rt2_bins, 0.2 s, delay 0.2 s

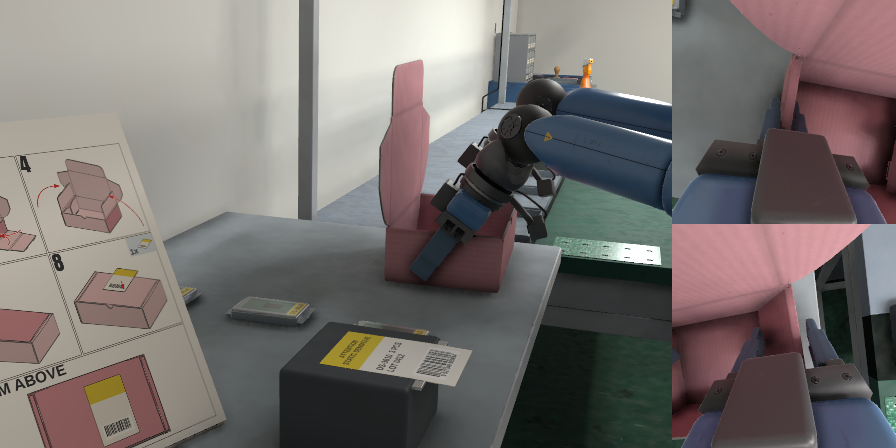R 535 -137 48, 57 9 -82, 14 -99 -1, 61. L 503 75 27, 55 9 -83, 15 -99 0, 13. Base. Camera 158 1086 358, 41 -87 -25, -90 -43 2

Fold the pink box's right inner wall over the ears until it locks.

0 129 125 127 127 128 128 129 128 128 128 128 128 128 231 128 128 128
